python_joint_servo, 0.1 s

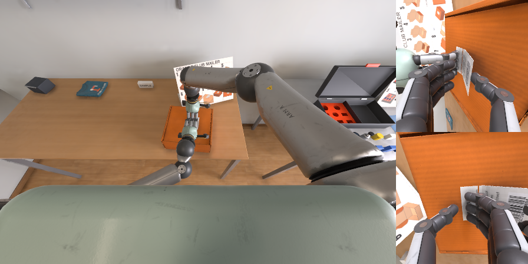R joints 84 -9 -122 47 -61 13 -23, 617 30 956, 6 0 -100, -99 9 -6, 12, tips 0 -16 145, 23 14 146, 0 14 146, -23 14 146. L joints 7 17 -63 109 58 -49 2, 520 36 983, 83 -7 -56, -56 5 -83, 26, tips 0 23 145, 23 -21 146, 0 -21 147, -23 -21 146. Torso joints 913. Base. Head 0 60. Camera 120 1 1622, 49 0 -87, 0 -100 0
right.servo_j([1.474, -0.164, -2.121, 0.821, -1.068, 0.228, -0.396])
right.gripper.move(0.012)
right.move_thumb(0.000, -0.016, 0.145)
right.move_index(0.023, 0.014, 0.146)
right.move_middle(0.000, 0.014, 0.146)
right.move_ring(-0.023, 0.014, 0.146)
left.servo_j([0.119, 0.305, -1.100, 1.905, 1.013, -0.859, 0.032])
left.gripper.move(0.026)
left.move_thumb(0.000, 0.023, 0.145)
left.move_index(0.023, -0.021, 0.146)
left.move_middle(0.000, -0.021, 0.147)
left.move_ring(-0.023, -0.021, 0.146)
torso.move(0.913)
base.move(0.000, 0.000, 0.000)
head.move(0.001, 1.051)

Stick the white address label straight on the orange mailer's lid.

right.servo_j([1.469, -0.167, -2.125, 0.815, -1.064, 0.226, -0.396])
right.gripper.move(0.014)
right.move_index(0.023, 0.017, 0.147)
right.move_middle(0.000, 0.016, 0.147)
right.move_ring(-0.023, 0.015, 0.146)
left.servo_j([0.110, 0.307, -1.102, 1.917, 1.024, -0.869, 0.022])
